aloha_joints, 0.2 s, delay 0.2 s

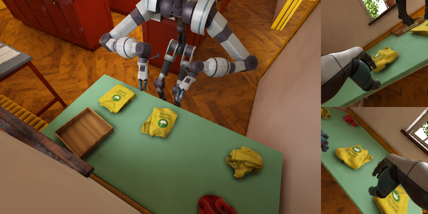R joints 74 35 -63 128 34 -90 55, 582 13 153, 2 0 -100, 94 35 2, 41, tips 21 27 153, 30 89 154, 6 89 154. L joints 9 57 -14 144 3 -64 57, 506 269 87, 34 0 -94, -94 0 -34, 44, tips 22 -26 153, 30 -90 155, 6 -90 154. Torso joints 485. Base. Camera 1209 464 974, -51 -26 -82, -48 88 2
[0.150, 1.001, -0.252, 2.512, 0.047, -1.126, 1.000, 0.37, 0.022, -0.026, 0.153, 0.030, -0.090, 0.155, 0.006, -0.090, 0.154, 1.296, 0.613, -1.102, 2.238, 0.597, -1.565, 0.968, 0.35, 0.021, 0.027, 0.153, 0.030, 0.089, 0.154, 0.006, 0.089, 0.154, 0.485, 0.000, 0.000, 0.000]

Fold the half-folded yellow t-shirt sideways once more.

[0.150, 1.002, -0.251, 2.513, 0.048, -1.128, 1.000, 0.37, 0.022, -0.025, 0.153, 0.030, -0.090, 0.155, 0.006, -0.091, 0.154, 1.297, 0.613, -1.101, 2.238, 0.601, -1.566, 0.969, 0.35, 0.021, 0.027, 0.153, 0.030, 0.089, 0.155, 0.006, 0.089, 0.155, 0.485, 0.004, -0.001, -0.001]
